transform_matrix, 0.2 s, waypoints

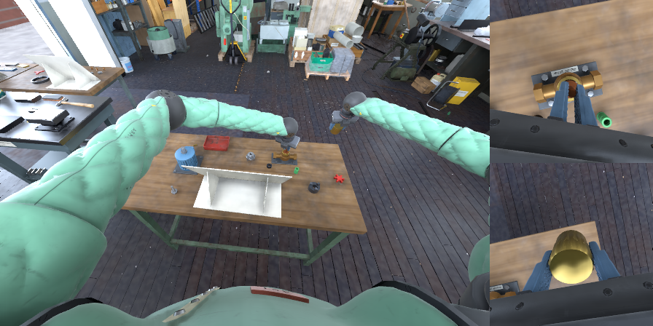R 901 -550 1026, 35 -13 -93, -16 -98 8, 53. L 834 -273 948, 32 -21 -93, -56 -83 -1, 11. Head -3 49. Camera 147 -12 1635, 65 -3 -76, -5 -100 0
right matrix: 0.924 -0.158 0.347 0.901 -0.118 -0.984 -0.133 -0.550 0.363 0.082 -0.928 1.026; gripper: 0.053
left matrix: 0.767 -0.559 0.316 0.834 -0.519 -0.829 -0.207 -0.273 0.378 -0.006 -0.926 0.948; gripper: 0.011
head: -0.046 0.850

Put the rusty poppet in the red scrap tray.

right matrix: 0.926 -0.153 0.345 0.901 -0.116 -0.985 -0.125 -0.551 0.359 0.076 -0.930 1.027; gripper: 0.042
left matrix: 0.769 -0.559 0.310 0.835 -0.518 -0.829 -0.208 -0.271 0.374 -0.001 -0.928 0.993; gripper: 0.001
head: -0.043 0.835
